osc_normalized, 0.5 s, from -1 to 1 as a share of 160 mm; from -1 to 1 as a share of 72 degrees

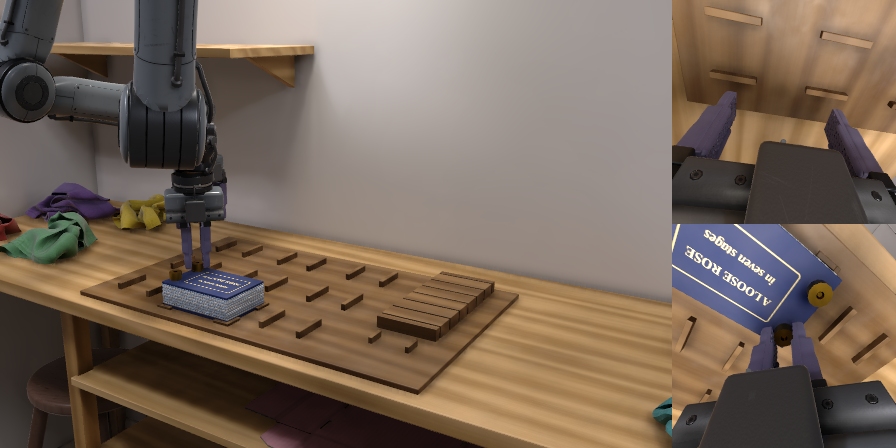R 162 118 71, 0 0 -100, -96 29 0, 19. L 242 311 91, 0 0 -100, -89 -45 0, 94. Base. Camera -214 -990 452, 49 83 -27, 86 -51 0

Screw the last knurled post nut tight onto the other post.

[0.000, 0.000, 0.000, 0.000, -0.002, -0.245, 0.28, 0.000, 0.000, 0.000, 0.000, 0.000, 0.000, -1.00, 0.000, 0.000, 0.000]
